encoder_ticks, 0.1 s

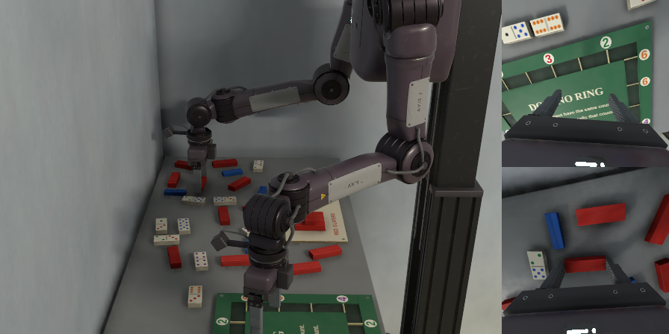R joints 12 3 1 68 -12 -80 15, 508 -239 21, 0 0 -100, -8 -100 0, 74. L joints -7 -5 34 100 27 -91 99, 323 439 76, 0 0 -100, -34 -94 0, 90. Torso joints 859. Base. Camera 330 1409 813, 2 -91 -41, -100 -2 0
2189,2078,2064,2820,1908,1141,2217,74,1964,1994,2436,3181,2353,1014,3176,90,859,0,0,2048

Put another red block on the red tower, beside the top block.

2159,2067,2068,2901,1903,1089,2223,64,1964,1994,2437,3182,2352,1014,3176,90,859,0,0,2048
